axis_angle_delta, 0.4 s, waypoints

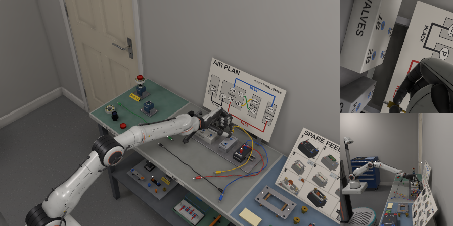R 985 -238 104, 43 -82 -38, 88 47 0, 0, tips 26 51 155, 26 77 157, 9 64 89, -14 62 79, -32 59 72. Base. Camera -125 -820 1307, 55 50 -66, 67 -75 -1

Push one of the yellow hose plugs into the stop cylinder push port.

position: 0.1 0.0 -0.4; rotation: -0.39 -0.62 0.68 0.4; thumb: 0.1 0.6 -0.3; index: 0.1 -0.5 -0.3; middle: 0.0 0.0 0.0; ring: 0.0 0.0 0.0; little: 0.1 0.0 0.0
base: 0.0 0.0 0.0
